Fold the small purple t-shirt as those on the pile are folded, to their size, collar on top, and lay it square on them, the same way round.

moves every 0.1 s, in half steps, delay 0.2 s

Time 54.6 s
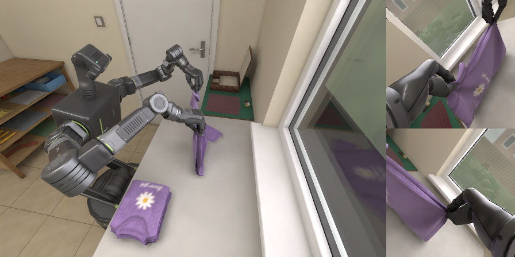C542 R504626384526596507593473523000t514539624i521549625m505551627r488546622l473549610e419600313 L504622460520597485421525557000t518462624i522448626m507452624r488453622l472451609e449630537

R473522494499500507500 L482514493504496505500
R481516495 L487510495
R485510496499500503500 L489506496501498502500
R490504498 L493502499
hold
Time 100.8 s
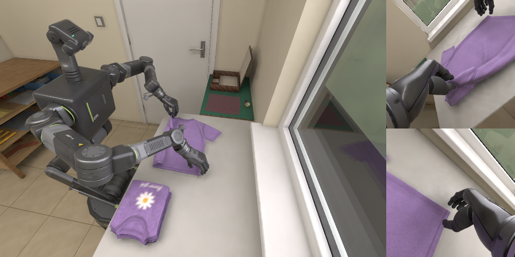C542 R506678376500600500598500482041t515519625i521575625m504575626r487576621l473578609e429606325 L470670468516599494409517537000t515459625i522447626m503450627r487453622l472452609e416623556

L514508496493500484500
L514510496494500485500
L514510498494500485500
L514512496493500484500
L512514497494500485500
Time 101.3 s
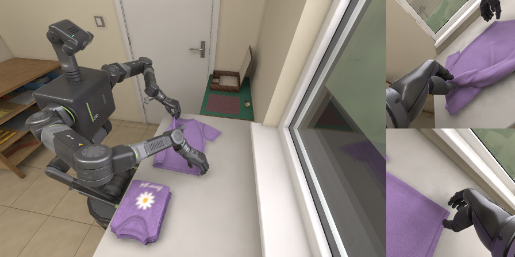C542 R506678376500600500598500482041t515519625i521575625m504575626r487576621l473578609e429606325 L475673467530595489412532535000t515459625i522447626m503450627r487453622l472452609e414625557

L510514498495500489500
L507510497496500491500
L505506498499500492500
hold
hold
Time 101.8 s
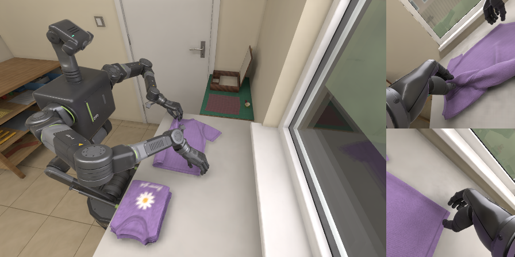C542 R506678376500600500598500482041t515519625i521575625m504575626r487576621l473578609e429606325 L478677467540590484416543534000t515459625i522447626m503450627r487453622l472452609e413628556

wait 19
Lt506456472
hold
hold
hold
hold
hold
hold
hold
hold
hold
L497498499
hold
hold
hold
hold
hold
hold
hold
hold
hold
hold
hold
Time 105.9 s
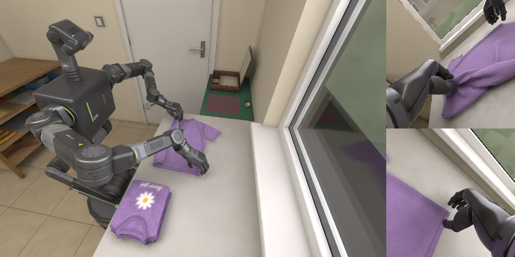C542 R506678376500600500598500482041t515519625i521575625m504575626r487576621l473578609e429606325 L479677467541590484417544534000t516456624i522444627m503449627r487453622l472452609e413629556

R492492501500498500500t500503500i500498500m500497500r500498500l500499500
R482484504500494500500t500505499m500498499r500496500l500496500
R474476505499492498500t501518496i500491498m500495498
R464470507501490497500t500502500i500499500m500499500l500498500
R457472510502488499500t501511498i500494499m500496500
R450476511501486502500t499492502i500502501m500501501
R444484512498486501500
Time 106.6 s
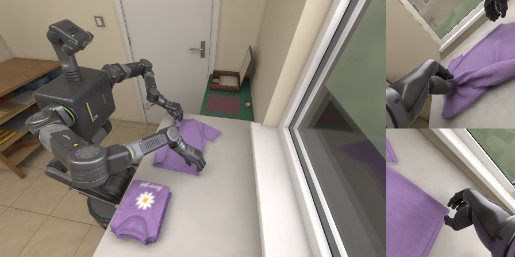C542 R500673378501600500599499489027t516529623i521570625m504571625r487572621l473574609e425603320 L479677467541590484417544534000t516456624i523444627m503449627r487453622l472452609e413629556

R442492512500488500500
R440496513500490500500
R438496514501490502500
R438496514501488502500e483492486
R438496514500490500500e483490486
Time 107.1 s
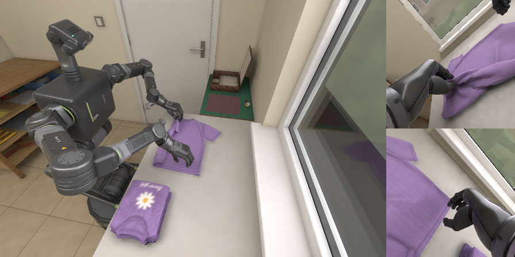C542 R485671381501600500600499500034t515523625i521571625m504572625r487572621l473574609e420601315 L479677467541590484417544534000t516456624i523444627m503448627r487453622l472452609e413629556

R438496514500490500500
R438496514500490500500
R441502515501492502500
R445506513501494502500
R453512512500494500500
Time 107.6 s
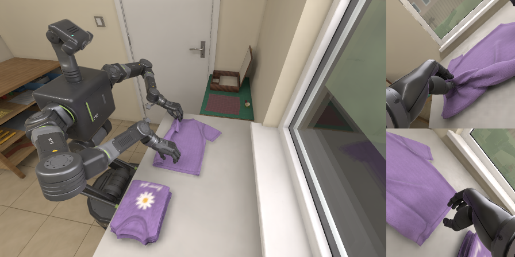C542 R468670385501600500600499510034t515523625i521571625m504572625r487572621l473574609e415600311 L479677467541590484417544534000t516456624i523444627m503448627r487453622l472452609e413629556

R459520511500494500500
R469520509
R478514505
R490506502500498500500
hold
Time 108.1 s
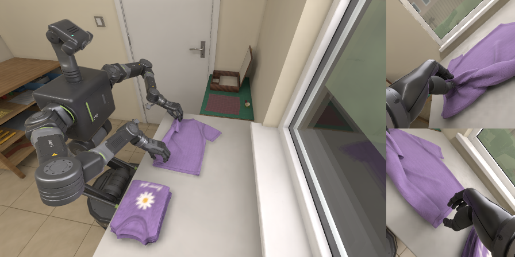C542 R458674388501600501599499514034t515523625i521571625m504572625r487572621l473574609e415603310 L479677467541590484417544534000t516456624i523444627m503448627r487453622l472452609e413629556

hold
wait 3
R499500498
hold
hold
R500498500
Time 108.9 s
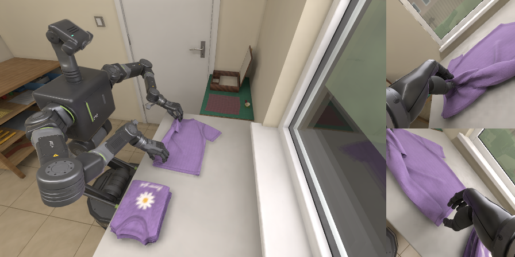C542 R457675388500600500599500515034t515523625i521571625m504572625r487572621l473574609e415604310 L479677467541590484417544534000t516456624i523444627m503448627r487453622l472452609e413629556

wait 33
R500500500500504500500
R499504503500506500500
R501508506500508500500
R502512510500510500500
R502516510498512501500
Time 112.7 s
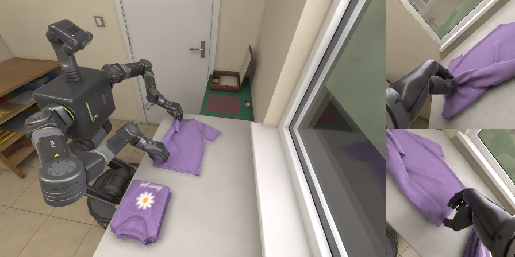C542 R457676389500600500599500512034t515523625i521571625m504572625r487572621l473574609e417605312 L479677467541590484417544534000t516455624i523444627m503448627r487453622l472452609e413629556

R501518508498510501500
R501520506500508500500
R499522503500508500500
R499518503500506500500e511508510
R499516503500504500500e510504509
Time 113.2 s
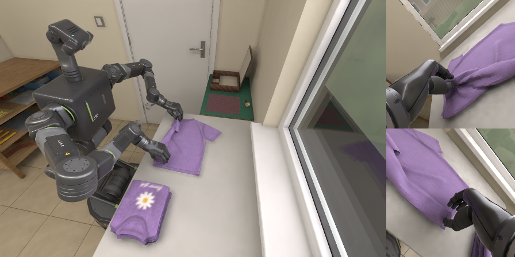C542 R458680391500600500600500503034t515523625i521571625m504572625r487572621l473574609e421608315 L479677467541590484417544534000t516455624i523444627m503448627r487453622l472452609e413629556

R498512501
R497510499
hold
hold
hold
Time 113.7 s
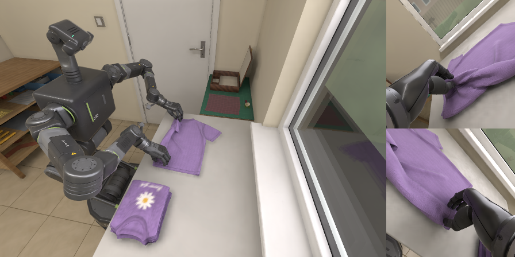C542 R458685392499600500600501500034t515523625i521571625m504572625r487572621l473574609e423610317 L479677467541590484417544534000t516455624i523444627m503448627r487453622l472452609e413629556

Rt501501500m500499500
Rt500506500i500495500m500495500r500495500l500496500
hold
Rt500505500i500495500m500495500r500495500l500496500
Rt500505500i500495500m500495500r500495500l500495500
Rt500505500i500495500m500495500r500495500l500495500
Rt500505500i500495500m500495500r500495500l500495500
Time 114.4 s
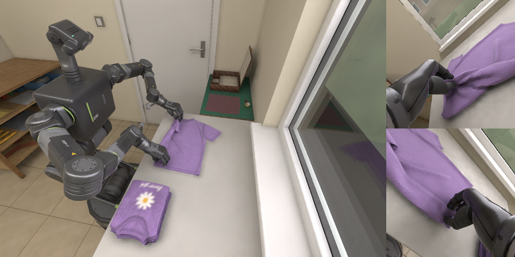C542 R458685392499600500600501500023t515528625i521566625m504566625r487567621l472570609e423610317 L479677467541590484417544534000t516455624i523444627m503448627r487453622l472452609e413629556

Rt500505500i500495500m500495500r500495500l500494500
Rt500505500i500495500m500495500r500495500l500494500
Rt500506500i500494500m500495500r500495500l500494500
Rt500506500i500494500m500494500r500495500l500494500
Rt500506500i500494500m500494500r500495500l500494500
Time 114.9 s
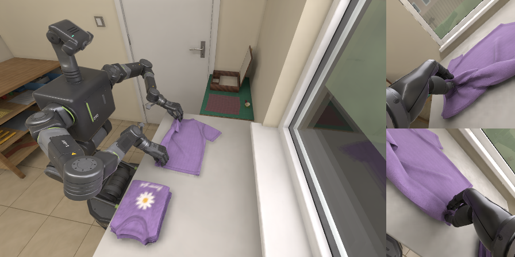C542 R458685392500600500600500500008t515535625i521558626m504558626r487559622l472561610e423610317 L479677467541590484417544534000t516455624i523444627m503448627r487453622l472452609e413629556

Rt500507499i500493499m500494499r500495500l500494500
Rt500509499i500493499m500493499r500495500l500494500
Rt500504499i500492498m500493499r500495500l500495500
Rt500507498i499496499m500498499r500495500
Rt502527490i498486495m501493496
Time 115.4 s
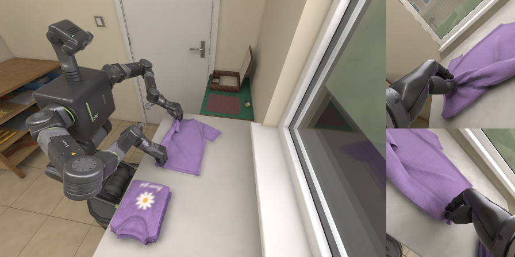C542 R458685392500600500600500500001t515537626i522554627m504552627r487551622l472552610e423610317 L479677467541590484417544534000t516455624i523444627m503448627r487453622l472452609e413629556

Rt505543479i497478490m501489493
Rt507551470i497472486m501486492
hold
hold
hold
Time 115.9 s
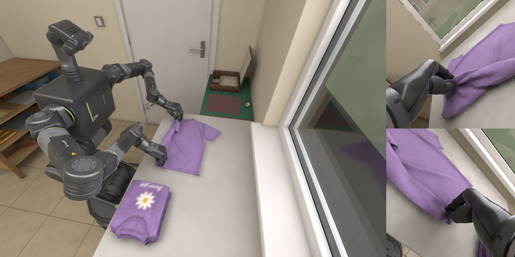C542 R458685392500600500600500500000t515540626i522553626m504550625r487547622l472549610e423610317 L479677467541590484417544534000t516455624i523444627m503448627r487453622l472452609e413629556

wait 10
R498496496 L499494498501500502500
R498492496 L498490496501500506500
R499488494 L498486495502500510500
R499482492502498499500 L495484493505500511500
R497478488 L494478492506500513500
R497476488499498498500 L491476491506500515500
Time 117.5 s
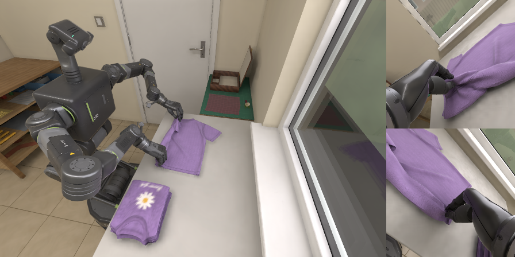C542 R458682391500600500600500500000t515540626i522553626m504550625r487547622l472549610e422609316 L478675466535592486414538534000t516455624i523444627m503448627r487453622l472452609e415628556

R497476488499496498500 L491476491507500516500e523486492
R497476488 L492478492505500517500
R497474488500498500500 L494478492505500515500
R499474487500498500500 L493478490506500515500
R501472487501496502500 L493474488506500515500
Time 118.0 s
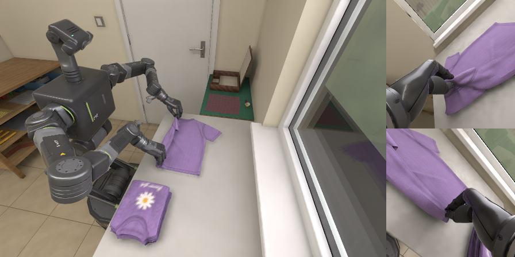C542 R458676388501600500600499503000t515540626i522553626m504550625r487547622l472549610e418605312 L476669464521597491410523536000t516455624i523444627m503448627r487453622l472452609e420625554

R502470486 L493474488506498515500
R502470484500498500500 L493472488506496513500
R500472485500498500500 L491474491506496513500
R501476488500496500500 L490480493506498513500
R501482493 L490484493505498511500
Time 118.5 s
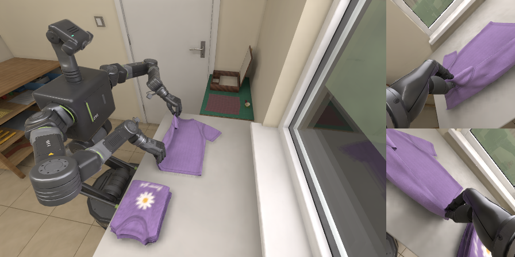C542 R459669384500600500600500505000t515540626i522553626m504550625r487547622l472549610e412600309 L474663462509600496407510535000t516455624i523444627m503449627r487453622l472452609e428624549

R498490496500498500500 L492490497505498511500
R497496497500498500500 L489496500504500509500
R494502501500496500500 L487502501504500509500
R490504502501496502500 L486504502504500509500
R487506501499498503500 L486506502503500507500
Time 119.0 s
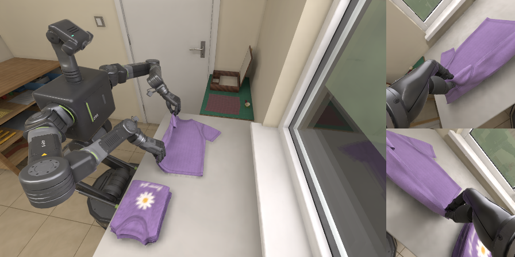C542 R459667383500600500600500508000t515540626i522553626m504550625r487547622l472549610e411599307 L471662461499600500406499534000t516455624i523444627m503449627r487453622l472452609e431623547

R486508502499498503500 L484510503503500507500
R482514504500496504500 L479514503503500507500
R479516503500496504500 L479516503503500507500
R477520503500496504500 L479520503503500507500
R476524504500496504500 L477524503501500508500
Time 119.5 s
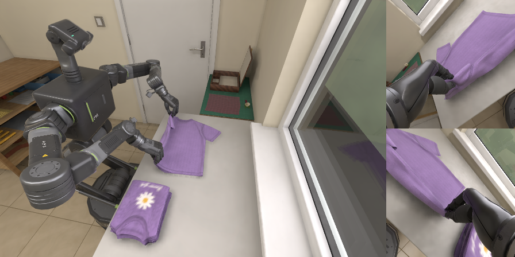C542 R455671384497600500599503511000t515540626i522553626m504550625r487547622l472549610e411601307 L467665462492600503406491534000t515455624i523444627m503449627r487453622l472452609e431624546

R476526504501498506500 L477524503
R478524505500498504500 L479522503502500504500
R484518503499498503500 L486518502
R486514502499498503500 L489514500
R492508501 L494506501
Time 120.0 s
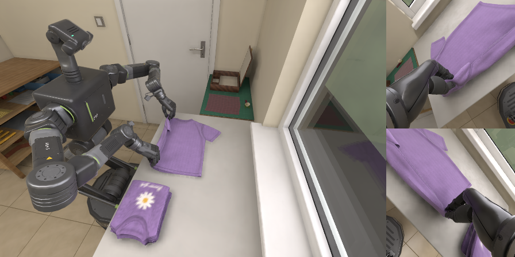C542 R449677385492600499599508513000t515540626i522553626m504550625r487547622l472549610e411605307 L462671463487599504407487534000t515455624i523444627m503449627r487453622l472452609e430626547

hold
L498498501
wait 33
Lt506459473
hold
hold
hold
hold
hold
hold
hold
hold
L500498500499502498500
R499498498 L502498499498502496500
R501496497501502497500 L504498498497502493500
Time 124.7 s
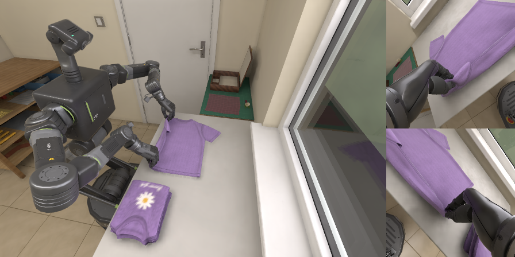C542 R448678385492600499599508514000t515540626i522553626m504550625r487547622l472549610e412605307 L461672463487599504407487534000t516455624i523444627m503449627r487453622l472452609e429626548

L506498499497502488500
R502496499e501496502 L508498499496504486500
R504498498499502498500e503496503 L510498498494504485500
R504498498500502496500e501500502 L511498500493504484500
R504498498500502496500 L508498499493504484500
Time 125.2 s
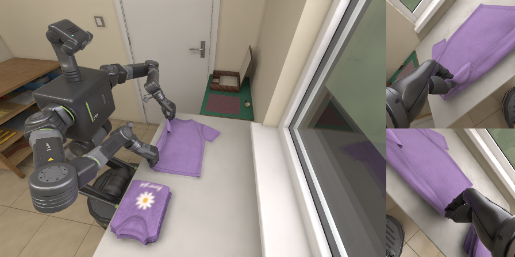C542 R449678385493600499599507513000t515540626i522553626m504550625r487547622l472549610e412605307 L463672463496600501407496537000t516455624i523444627m503449627r487453622l472452609e427626549

R505498498501502497500 L508498499494506485500
R505498498501502497500 L510500498494506485500
R505498498500502496500 L510500498493504484500
R505500498 L508502499493504484500
R504500498499504498500 L508502499493504484500
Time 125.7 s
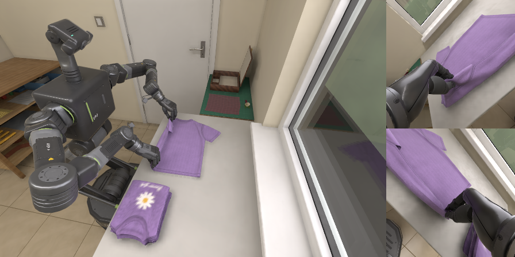C542 R451678384496600500599504511000t515540626i522553626m504550625r487547622l472549610e411606307 L467673462511599495409512541000t516455624i523444627m503449627r487453622l472452609e422627552

R505500498501504497500 L510504498494504485500
R506502499501502497500 L509506500492504486500
R507502497501502497500 L508508499491504484500
R507502497500504496500 L508508499493502484500
R507504497500506496500 L508510499494502487500
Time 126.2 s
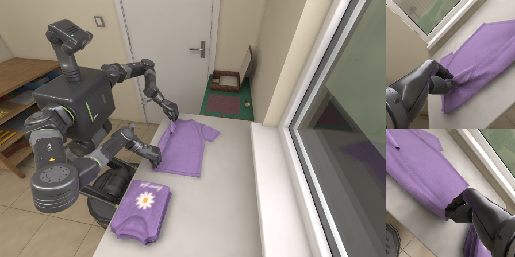C542 R453679384499600500600501509000t515540626i522553626m504550625r487547622l472549610e412607308 L470674462524596488414527543000t516455624i523444627m503449627r487453622l472452609e417627555

R506506499500504496500 L506512499493500490500
R506506499500504496500 L504512498493500490500
R504504498 L502508499497500493500
R501502497499502498500 L502506499498500495500
R501502497499502498500
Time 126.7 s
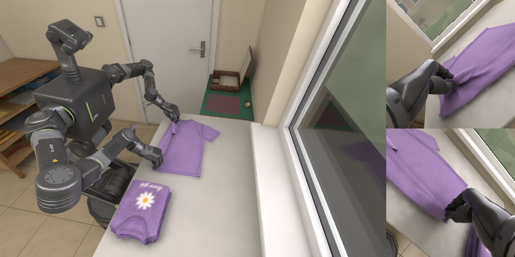C542 R455680384502600500600498504000t515540626i522553626m504550625r487547622l472549610e413609308 L472677461534592482418539542000t516455624i523444627m503449627r487453622l472452609e414629555

hold
hold
R498498501
hold
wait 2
R498498501 L500500500
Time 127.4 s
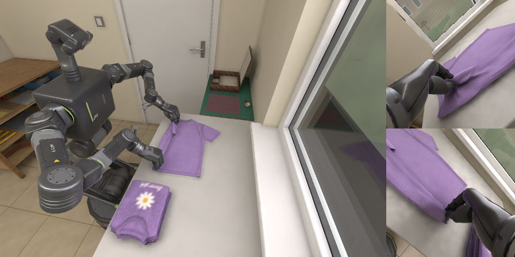C542 R455681384503600500600497503000t515540626i522553626m504550625r487547622l472549610e413609308 L473678461536591481418540541000t516455624i523444627m503449627r487453622l472452609e414630555

hold
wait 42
L499500498503500501500
R499500498 L497502499504500505500
L496504500505500507500
R499502498501500502500 L496506500504500509500e512492497
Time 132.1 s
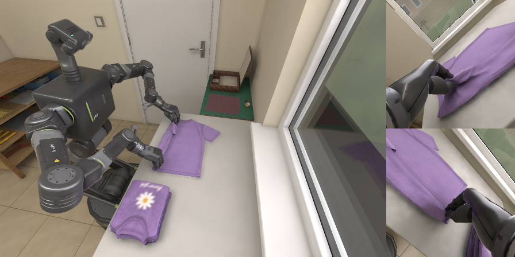C542 R455681384503600500600497504000t515540626i522553626m504550625r487547622l472549610e413609308 L473679461534592483418539542000t516454623i523443627m503449627r487453622l472452609e415630555

L496506500506500513500
R500500500501500502500 L496506502509500516500
R500500500 L494506501509500516500
R500502500499500503500 L492504501509498516500
R498502501 L494502501509498516500
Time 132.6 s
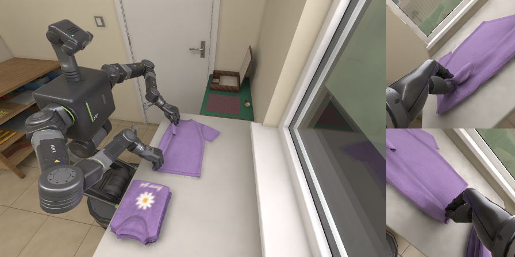C542 R455681384502600501600498504000t515540626i522553626m504550625r487547622l472549610e413609308 L471681462523597488414526544000t516454623i523443627m503449627r487453622l472452609e418629554

L496502502508498514500
R498500501 L500502500505498511500
R497502499 L502500499503498507500
R497502499 L507498497502496505500
R497502499501502502500 L513498494502496504500
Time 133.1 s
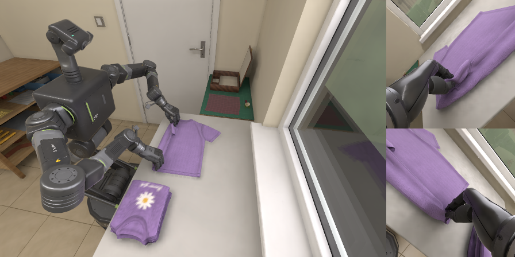C542 R455682384501600500600499504000t515540626i522553626m504550625r487547622l472549610e414610309 L471682462512599494411513543000t516454623i523443627m503449627r487453622l472452609e422629552

L515500494502496504500
R498500501500502500500 L515500494503496503500
R498502501 L515498494503496501500
R496502500500502500500 L514498496501496502500
R497502499500504500500 L512500497502496504500
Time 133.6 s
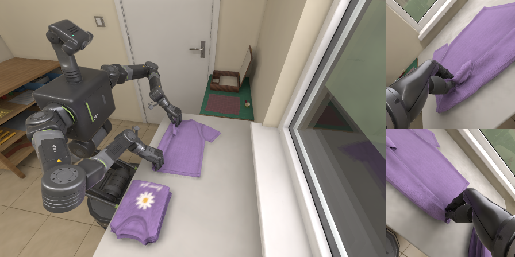C542 R455683384500600500600500502000t515540626i522553626m504550625r487547622l472549610e414610309 L475682461509600497409510540000t516454623i523443627m503449627r487453622l472452609e426631549

L509500496
L507498497501498502500
R497500499 L505498498
L502498499500498500500
hold
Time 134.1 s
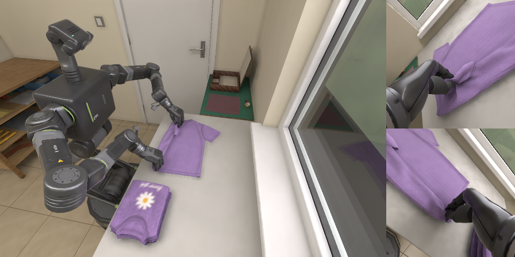C542 R455683384500600500600500500000t515540626i522553626m504550625r487547622l472549610e415611310 L477683460507600498408507538000t516454623i523443627m503449627r487453622l472452609e428631547

hold
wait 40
L499502498501500502500
L499504498502500505500
L499506498503500507500
L499506498502500505500
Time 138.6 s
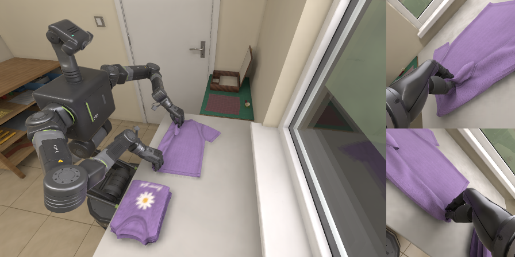C542 R455684384500600500600500500000t515540626i522553626m504550625r487547622l472549610e415611310 L477683460506600498407506537000t516454623i523443627m503449627r487453622l472452609e429632546

L499506498502500505500
L499506498502500505500
hold
hold
hold
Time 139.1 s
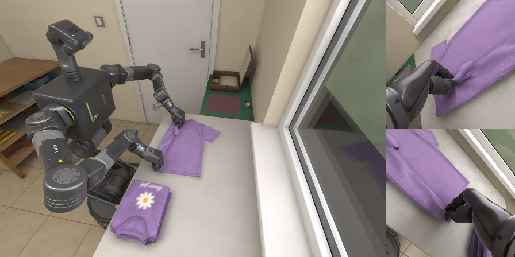C542 R455684384500600500600500500000t515540626i522553626m504550625r487547622l472549610e415611310 L477685460500600500407500537000t516454623i523443627m503449627r487453622l472452609e431632545

hold
L499504498t505464477i496528486m502515491r500498500l500498500
L503506497t502486492i498509496m501500497r499488501l498490502
L505506498t499516500i498490498m501486499r499479501l498479501
L505504498t498529501i498482499m500478498r500478500l501473500
L505504498t499533502i498481498m501478499r501486499
L505502498t499525500i499483498m500481498r501490499
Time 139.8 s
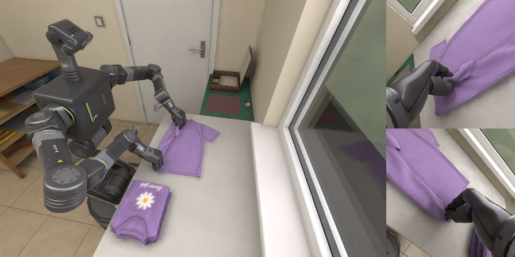C542 R455684384500600500600500500000t515540626i522553626m504550625r487547622l472549610e415611310 L479685459500600500407500537013t516464623i521436626m504438626r486434623l471432611e431632544

L504502498t500516499i499488498m500487498r501494499
L504500498m500494499
L503500497t500500501m500498501r500499500
L505500496t501478498i500509501m500506501l500501500
L505500498500500500500t503460491i500520499m500511499r500501500
